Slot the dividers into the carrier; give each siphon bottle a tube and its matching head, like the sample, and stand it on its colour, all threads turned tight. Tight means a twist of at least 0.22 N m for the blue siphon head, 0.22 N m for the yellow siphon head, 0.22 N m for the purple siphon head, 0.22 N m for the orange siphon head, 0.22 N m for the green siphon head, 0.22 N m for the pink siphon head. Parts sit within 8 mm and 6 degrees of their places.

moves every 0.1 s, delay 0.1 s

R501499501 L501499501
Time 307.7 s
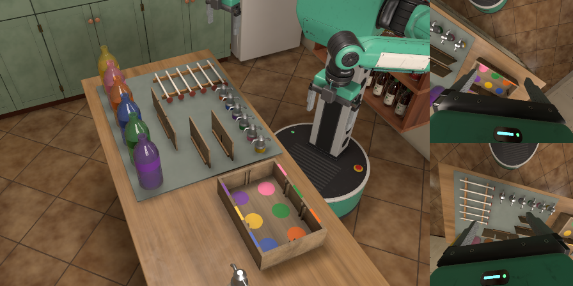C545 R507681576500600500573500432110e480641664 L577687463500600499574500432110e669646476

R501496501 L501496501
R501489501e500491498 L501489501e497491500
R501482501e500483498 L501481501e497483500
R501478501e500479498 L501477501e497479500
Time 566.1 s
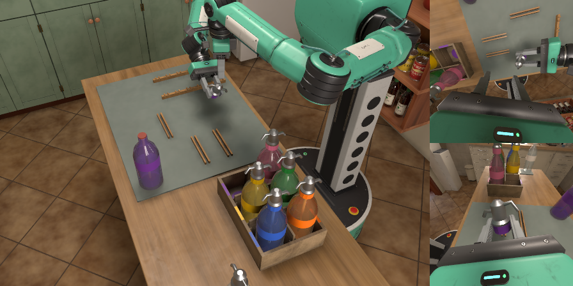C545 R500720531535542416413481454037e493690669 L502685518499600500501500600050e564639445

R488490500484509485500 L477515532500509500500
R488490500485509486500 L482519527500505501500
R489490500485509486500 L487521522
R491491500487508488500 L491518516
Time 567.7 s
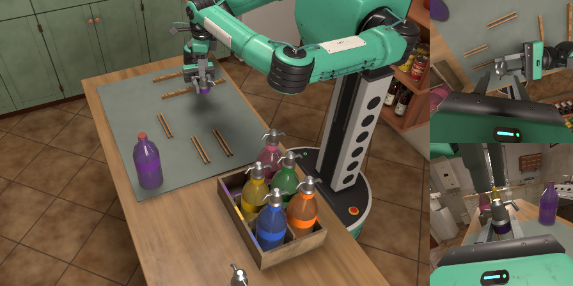C545 R491715531523500403403500477037e509714673 L489697536499600500513501599050e548645463

R502498500
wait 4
L502499499
L502499497
hold
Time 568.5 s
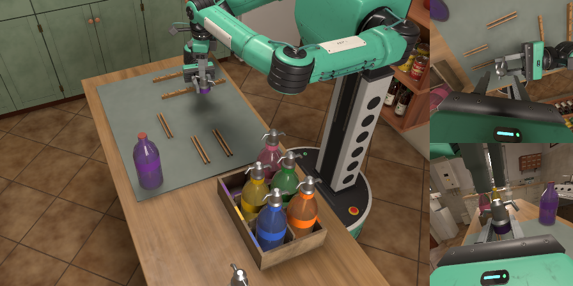C545 R491714531523500403403500477037e509714673 L490697536499600500513501599050e548645463

hold
hold
L502502500
L502506499e500501500
L502512499
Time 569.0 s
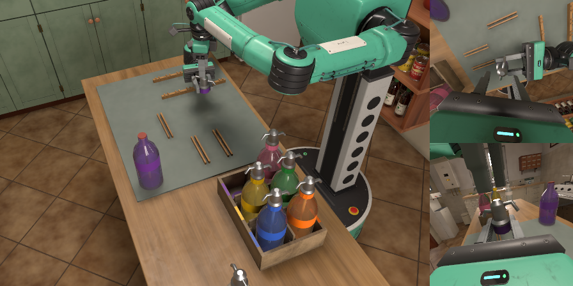C545 R491714531523500403403500477037e509714673 L490698536499600500513501599050e548646462

L502516499501499499500
L502518499
L501518499
L501516499
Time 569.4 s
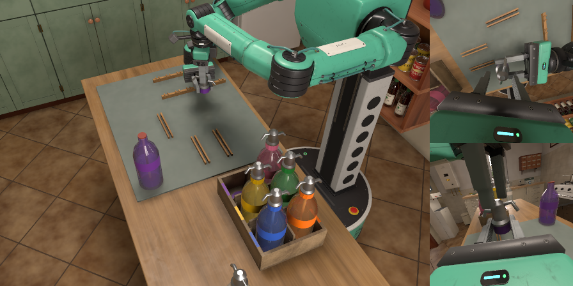C545 R491714531523500403403500477037e509714673 L490704536500600500512500599050e548648462

L502514500
L502510500
L502506499
hold
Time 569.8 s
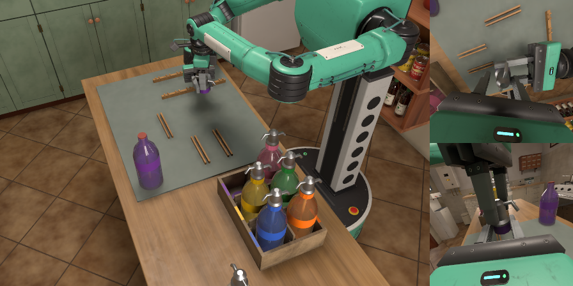C545 R491714531523500403403500477037e509714673 L490710536500600500512500599050e547652462

hold
L501499500
hold
hold
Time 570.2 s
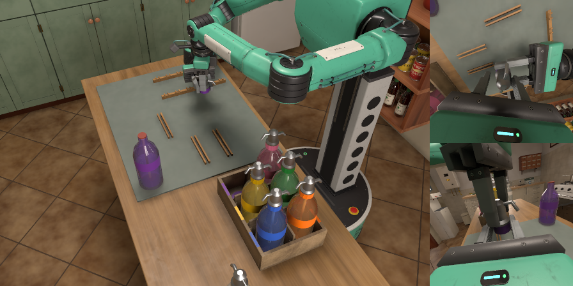C545 R491714531523500403403500477037e509714673 L490711536500600500512500599050e547652462

hold
L502499502
L501498504
hold
L501499501
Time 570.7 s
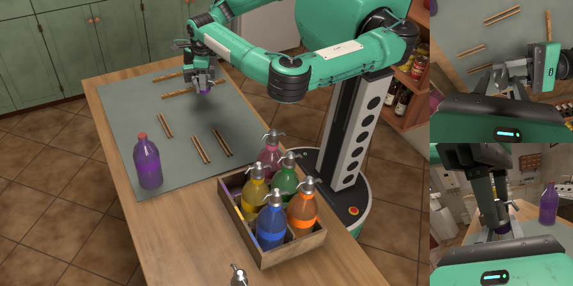C545 R491714531523500403403500477037e509714673 L489711537500600500512500599050e547652462

hold
hold
L502499499500500500460
L502499500500500500460
L501499500500500500460
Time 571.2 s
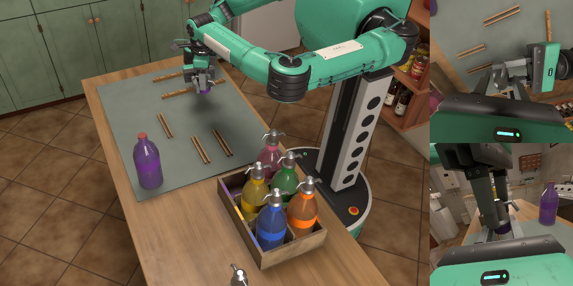C545 R491714531523500403403500477037e509714673 L489711537500600500512500599050e547652463

L501499500500500500471
hold
hold
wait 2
R502499500500500500540 L502498500
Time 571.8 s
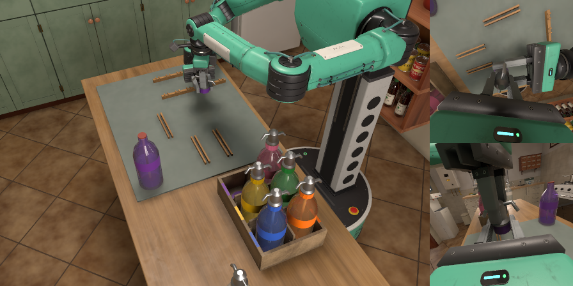C545 R491714531523500403403500477037e509714673 L489711537500600500512500599027e547652463

R501499501500500500540 L502497500
R501500502501500500540 L501496500
R501500503501500500537 L501496499
R500499507 L501496499
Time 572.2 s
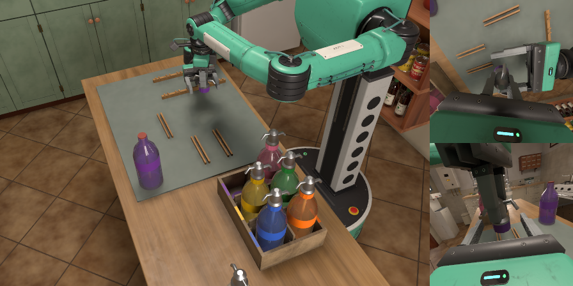C545 R491714532523500403403501477085e509714674 L489711537500600500512500599027e547652463

R497499513 L502495499
R493499523500501501500 L502493499
R487501526500502500500 L503490499
R477504504500505500500 L508489496500498500500
